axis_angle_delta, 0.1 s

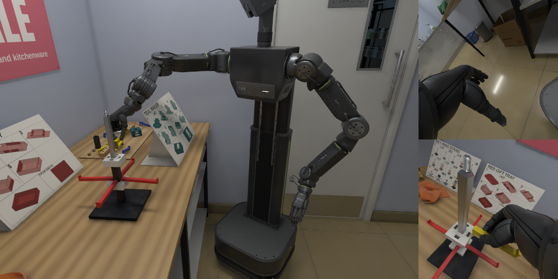R 700 -234 1049, 29 23 -93, 58 -81 -3, 7, tips 13 28 105, 17 48 106, 4 47 105, -8 34 56, -18 33 50. L 171 269 587, 0 0 -100, -100 0 0, 81, tips 13 10 103, 18 -89 104, 3 -90 105, -11 -90 102, -24 -88 86. Base. Camera 1162 515 1386, -74 -55 -39, -59 80 -2

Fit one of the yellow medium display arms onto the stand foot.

right position: 0.6 0.4 -0.7; rotation: -0.95 0.30 0.00 1.1; gripper: 0.0; thumb: 0.0 1.3 -0.4; index: 0.0 -0.7 -0.3; middle: 0.0 -0.6 -0.3; ring: 0.0 0.0 0.0; little: 0.0 0.0 0.0
left position: 0.0 0.0 0.0; thumb: 0.0 0.0 0.0
base: 0.0 0.0 0.0
